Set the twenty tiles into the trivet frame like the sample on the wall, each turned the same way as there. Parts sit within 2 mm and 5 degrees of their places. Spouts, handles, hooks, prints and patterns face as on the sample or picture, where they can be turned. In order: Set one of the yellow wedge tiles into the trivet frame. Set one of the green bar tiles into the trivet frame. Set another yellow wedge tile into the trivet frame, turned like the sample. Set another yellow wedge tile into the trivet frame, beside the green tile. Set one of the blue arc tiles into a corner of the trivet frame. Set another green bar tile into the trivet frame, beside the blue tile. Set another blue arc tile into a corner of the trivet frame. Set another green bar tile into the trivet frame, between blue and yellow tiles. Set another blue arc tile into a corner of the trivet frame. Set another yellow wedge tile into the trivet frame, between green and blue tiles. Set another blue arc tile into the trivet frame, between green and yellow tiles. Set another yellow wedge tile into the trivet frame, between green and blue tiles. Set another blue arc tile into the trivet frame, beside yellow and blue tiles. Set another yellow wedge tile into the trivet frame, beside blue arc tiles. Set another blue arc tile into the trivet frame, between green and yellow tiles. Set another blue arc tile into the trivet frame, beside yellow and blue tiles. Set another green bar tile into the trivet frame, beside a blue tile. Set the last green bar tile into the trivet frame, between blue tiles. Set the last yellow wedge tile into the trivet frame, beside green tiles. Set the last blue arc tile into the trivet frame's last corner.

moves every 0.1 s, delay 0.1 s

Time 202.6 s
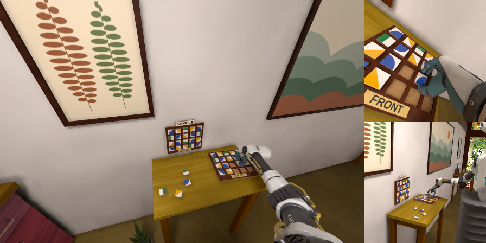C531 R602672398500600500486500599039t515520624i524573625m506575625r490542556l478542551e585607299

R469486493500515500500t500498500i500503500r500499506l501498505
R454491491500519500500r500499505l500498504
R443494490500520500500t500499500l501498506
R440496490500521500500r500500502
R439498490500521501500r500500502l501500504
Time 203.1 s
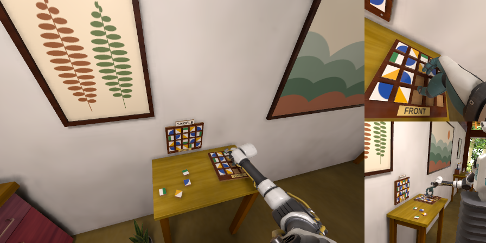C531 R580667394501600500516500599044t515517624i524577625m506577625r490540562l479539557e583617289

R440498490500521501500r500500502l500500502
R441498490500521500500r500500502
R440498490500521499500r500500502
R440499490500521499500r500500502
R441499490500521500500
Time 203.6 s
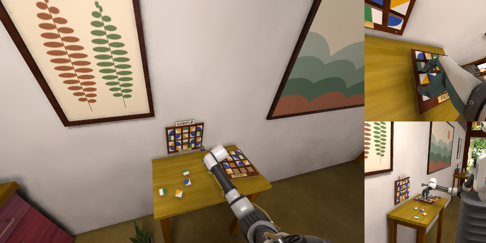C531 R554667390500600500547500588044t515517624i524577625m506577625r490540565l479539559e561629289

R441499490500521500500
R442498490500520500500
R441499490500521500500
R442501490499521500500
R445505490499521500500
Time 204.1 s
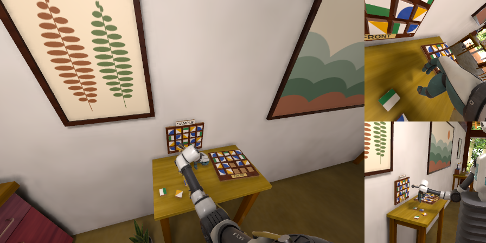C531 R522668385500600500578500563044t515517624i524577625m506577625r490540566l479539559e523630292

R452512491500520500500
R463516493500518500500
R476514495500514500500
R487508497500508500500
R496503498500503500500
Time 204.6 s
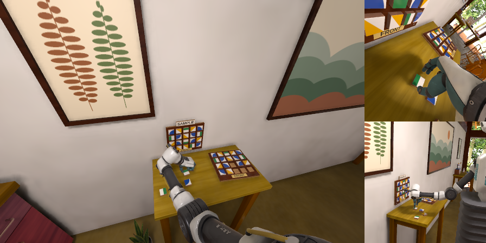C531 R506674382500600500591500540044t515517624i524577625m506577625r490540566l479539559e510623295

R499500498
hold
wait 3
R500499500
hold
hold
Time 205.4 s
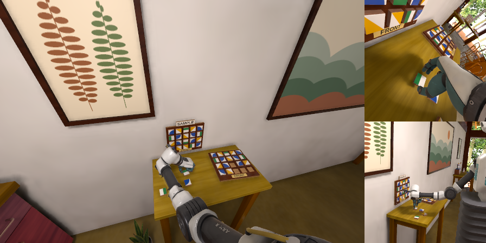C531 R506675382500600500592500539044t515517624i524577625m506577625r490540566l479539559e509622296

hold
R500505499
R500512499
R500512498t500505500i500498500m500498500
R500507499i500496500m500496500
R500503499i500496500m500496500
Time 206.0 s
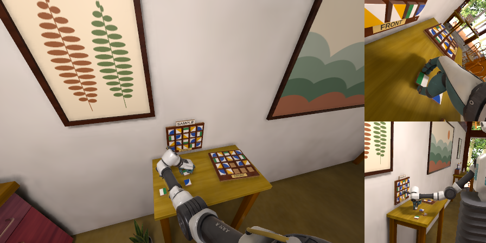C531 R506679382500600500592500539041t515519624i524576625m506576625r490540566l479539559e509622296

Rt500504500i500496500m500496500
Ri500496500m500496500
Rt500499500i500501500m500501500
Rt500505499i499499500m500499500r500500499
Rt501511498i499496500m500496499r500500497l501500497
Rt501514497i499493499m500493498
Rr500500497
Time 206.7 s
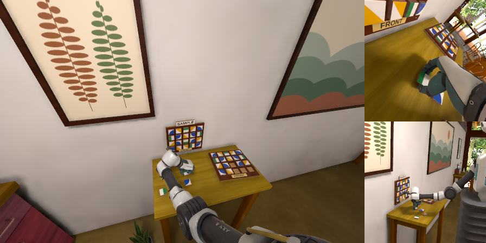C531 R506680382500600500592500539034t515523624i523572625m506572625r490540565l479539559e509622297

Rt501514497i500492498m499492498r500500497l501500497
R500493498
R500482498r500500497
R504475499501497500500m500493498r500500497l500500498
R512475500501491500500
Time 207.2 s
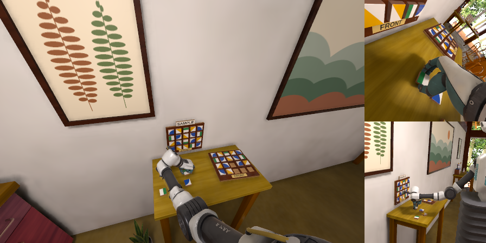C531 R506677382500600500592500539033t515523624i524571625m506571625r491540560l480539554e509622296

R527479499500485500500
R542481500500481500500i499493499r499501498l500501499
R554486500500480500500
R560492501500479500500
R560496501500479499500r500502499l500501499
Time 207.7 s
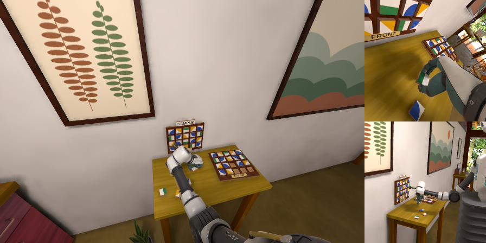C531 R524668383500600500578500563033t515523624i524571625m506571625r490540557l479540552e529632289

R559497501500479499500
R559498501500479500500
R560498501501479500500
R560498500501479500500
R560498500500479500500
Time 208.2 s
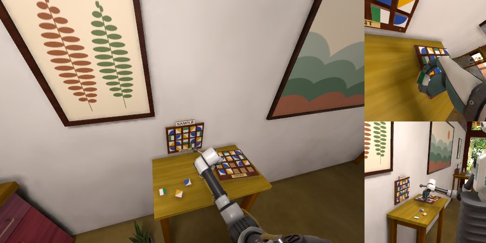C531 R551668384500600500553500585033t515523624i524571625m506571625r490542556l478541551e556633285

R559498501500480500500
R558497501500480500500
R558498501500480500500
R559499501500479500500
R556502501500479500500
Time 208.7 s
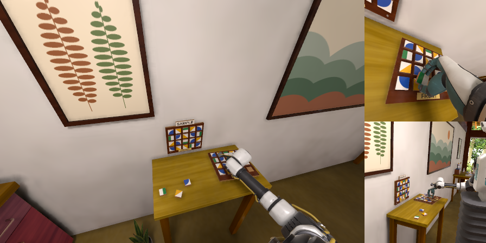C531 R580668385501600500520500598033t515523624i524571625m506571625r490542556l478541551e591614281

R550507501500479500500
R538509501501483501500
R524508500501488500500
R512504500501493500500
R504501499500496500500
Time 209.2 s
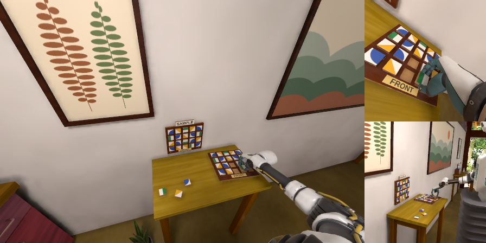C531 R602671386500600500489500599033t515523624i524571625m506571625r490542556l478541551e601601284

hold
hold
R498498499
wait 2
R498498499
R497498499
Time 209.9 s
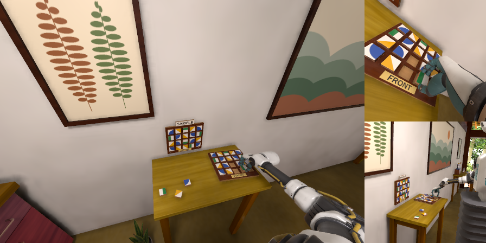C531 R603672386500600500485500599033t515523624i524571625m506571625r490542556l478541551e601601285

hold
hold
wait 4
R500502500
R500507500
R499509500
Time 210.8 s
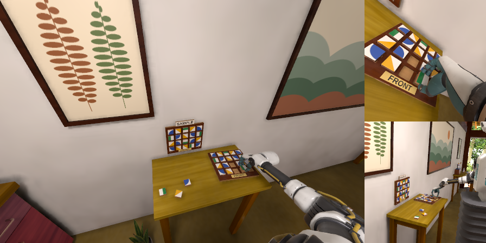C531 R603673386500600500485500599033t515523624i524571625m506571625r490542556l478541551e600601285

R499507499t500511498i499495499m500495499l500501500
Rt500504500i500498500m500498500
R499499498t500499500i500501500m500501500l500499500
Rt500497500i500504500m500504500l500499500
hold
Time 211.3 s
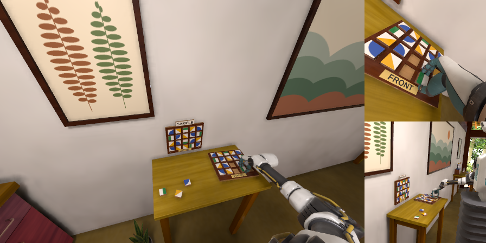C531 R603676386500600500485500599035t515522625i524572626m506571625r490542556l478541551e598604285

R499498499
hold
Rm500503501
R499492500i500502500
R499482500m500503501
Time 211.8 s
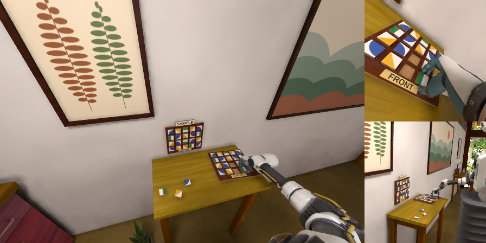C531 R603676386500600500485500599039t515520625i524574625m506574625r490542556l478541551e598604285

R493477498500496500500t500498500i500502500m500503500r500499501l501500501
R482481494500490500500m500501500r500497503
R467487490500485499500t500498500r500499506l501499505
R453491486500482499500r500499505l500499504
R443493484500480500500
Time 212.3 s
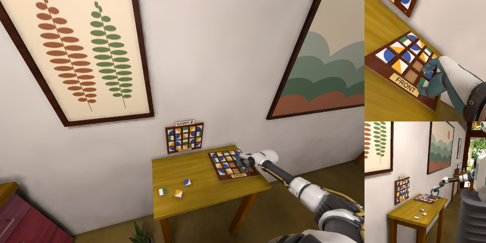C531 R595668384501600500471500596044t515518625i524577625m507577626r490540561l479540554e604596284

R440496483500479500500r500500502l500500502
R439498483499479501500r500500502
R438499483499479501500r500500502
R438498484500479500500r500500502l500500502
R439499483500479500500r500500502
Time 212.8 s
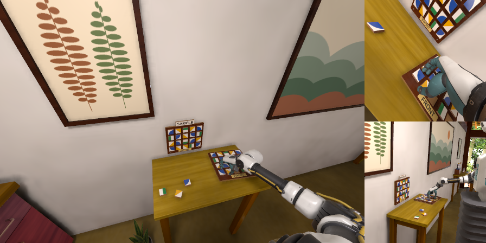C531 R566667375500600500440500580044t515517625i524577625m507577626r490540564l478540557e603600281

R440499484500479500500
R440499484500479500500l501500501
R439498484500479500500
R439499483499479500500
R439499484499479500500
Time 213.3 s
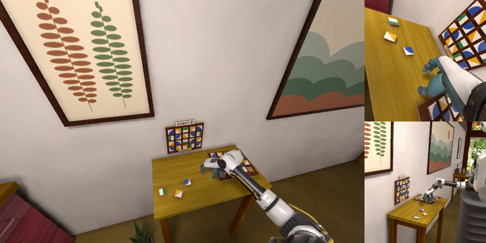C531 R536667368501600501415500553044t515517625i524577625m507577626r490540566l479539559e588618281

R440499484500479500500
R439498484500479501500
R440498483500479500500
R440499483500480500500
R440499483500480500500
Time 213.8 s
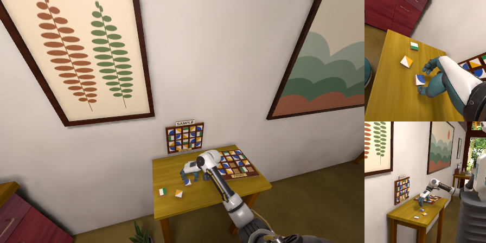C531 R507667360500600501402500520044t515517625i524577625m507577626r490540566l479539559e560632284

R440500483499479500500
R441500484500479500500
R444505485500479500500
R452512487500480500500
R464516489500482500500
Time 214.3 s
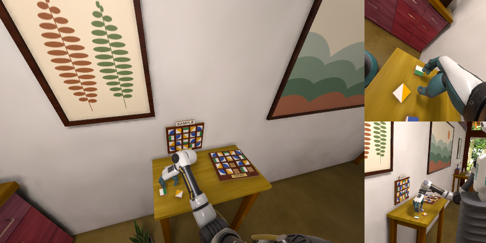C531 R479669352500600500401500484044t515517625i524577625m507577626r490540566l479539559e528634285

R477514492500487500500
R488508496500493500500
R496503498
hold
hold
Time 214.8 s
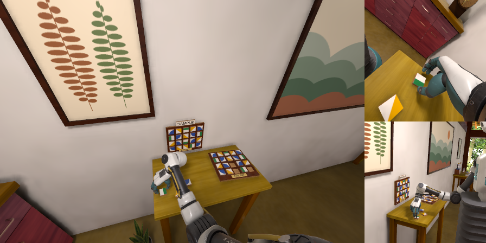C531 R471675350500600500405500469044t515517625i524577625m507577626r490540566l479539559e517631286

hold
hold
hold
R501499499
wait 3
R500505498
R500511498t500501500m500499500
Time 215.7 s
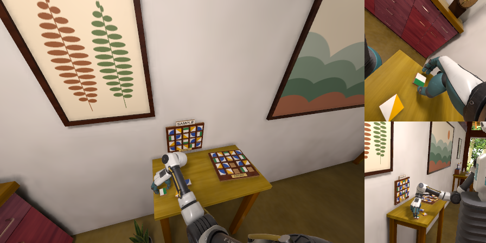C531 R471675350500600500405500469044t515517625i524577625m507577626r490540566l479539559e517631286

R500512498t501506499i500497500m500497499r500500499
R499507499t500505500i500495500m500495500r499500500
R499503499t500504500i500495500m500495500
R499501499t500503500i500495500m500495500r500500501
Rt500501500i500499500m500499500
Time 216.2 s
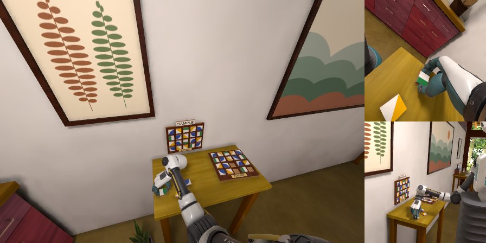C531 R471679350500600500405500469036t515522624i524573625m507573625r490540566l479539559e517632286

R500499499t500507499i500498499m500498499r500501499l500500499
Rt501513497i499495499m500496498r500500497l500500497
Rt501514497i499494499m499494498
Rt501514497i499493499m499493498r500500497
Rr500500497l501501498
Rr500500497l501501498
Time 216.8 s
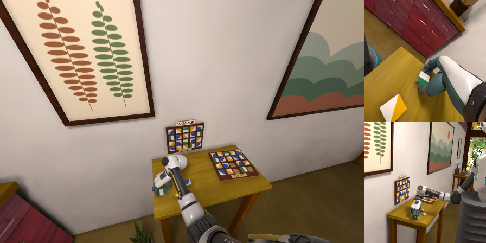C531 R471680350500600500405500469033t515524624i523572625m506572625r490540563l479540557e518632286

R499493499r500500497l501501498
R500483499r500500497l500500498
R504476500501503500500
R511476503500509500500r500501497l500500498
R524479508500515500500
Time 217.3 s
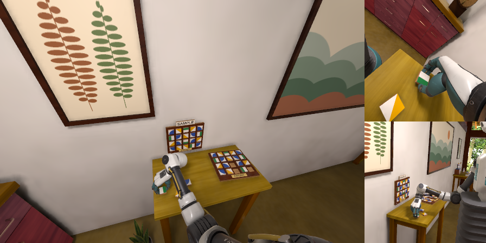C531 R472675350500600500405500470033t515523624i523572625m506571625r490540559l479540553e518632286

R537481514500519500500
R547485518500520500500r500501499l500501499
R551492519500521500500
R553497519500521500500
R553498519500521500500i500493499r499502499
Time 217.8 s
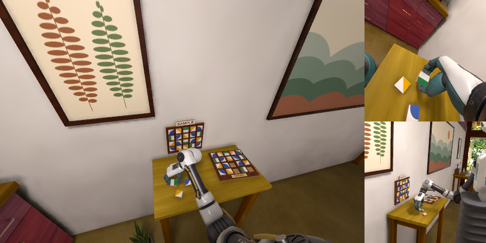C531 R490667357500600500400500500033t515523624i523572625m506571625r490541557l478541552e536634286

R552498520500521500500
R552498520500521500500
R552499520500520500500
R552499520501520500500
R553499520501521500500
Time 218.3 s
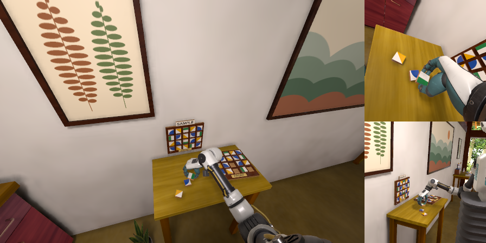C531 R518667369500600500408500539033t515523624i524571626m506571625r490543556l478542551e567628287

R553498520501521500500
R553498520500521500500
R552498520500521500500
R552498521500521499500
R553499521500521499500
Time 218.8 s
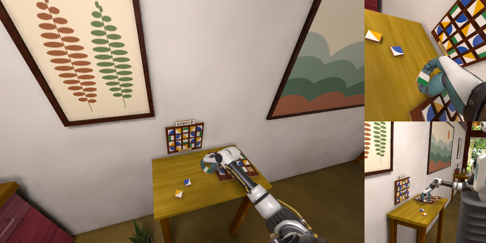C531 R542667378499600500425500566033t515523624i524571626m506571625r490543556l478542551e582619287

R553498521500521499500
R553498520501521500500
R552499520501521500500
R552500520500521499500
R549503519500521499500
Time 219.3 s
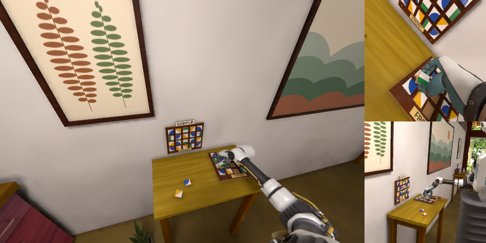C531 R568667389499600500453500588033t515523624i524571626m506571625r490543556l478542551e590611288

R542507516500521499500
R532511512500518500500
R520509508501513500500
R510506504501507499500
R504501501
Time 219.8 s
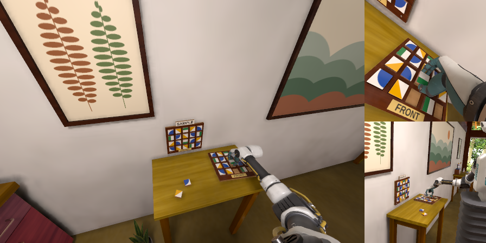C531 R588672396499600500484500599033t515523624i524571626m506571625r490543556l478542551e586611293

R500499499500501499500
hold
hold
hold
hold
hold
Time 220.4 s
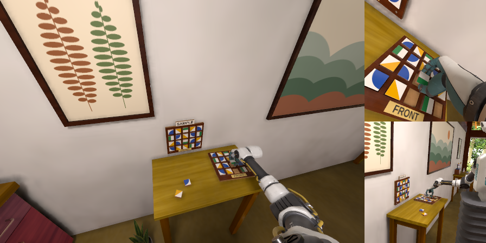C531 R589672397500600500486500599033t515523624i524571626m506571625r490543556l478542551e585612294

R498498498t500513497i499492498m501494499
hold
hold
hold
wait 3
R499503499500501500500
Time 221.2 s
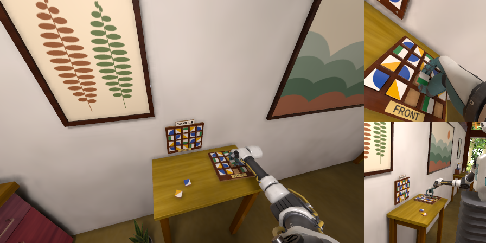C531 R589672397500600500486500599033t514523624i524571625m507572625r490543556l478542551e586612293

R499507499500502500500t502514497
R498509498500502500500
R499506499t502510498i499495499m499495499
R499502499t500503500i500498500m500498500
R499498498t499499500i500501500m500501500
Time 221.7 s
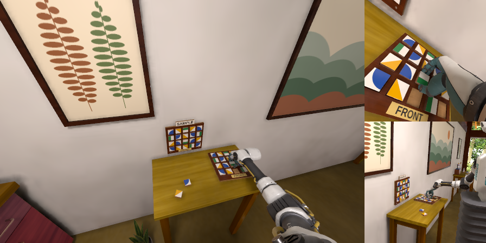C531 R589676397500600500488500599033t515523624i524571625m507571625r490543556l478542551e584613294

Rt499497500i500503500m500504500
Ri500503500m500504500
hold
hold
hold
